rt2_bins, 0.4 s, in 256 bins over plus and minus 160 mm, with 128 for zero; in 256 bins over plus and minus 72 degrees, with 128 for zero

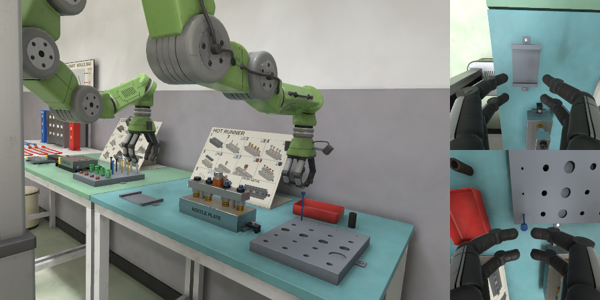R 616 -188 99, 0 0 -100, -100 0 0, 17, tips 18 -17 130, 18 16 130, -18 16 130, -18 -16 131. L 432 335 128, 0 0 -100, 100 0 0, 54, tips 18 35 147, 18 -35 147, -18 -35 147, -18 35 146. Base. Camera -197 -546 299, 78 62 -12, 63 -78 6

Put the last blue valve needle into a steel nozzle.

0 128 128 114 128 128 128 221 128 128 128 128 128 128 128 128 128 128 128 128 128 128 128 128 128 128 144 128 128 128 128 128 128 128 128 128 128 128 128 128 128 128
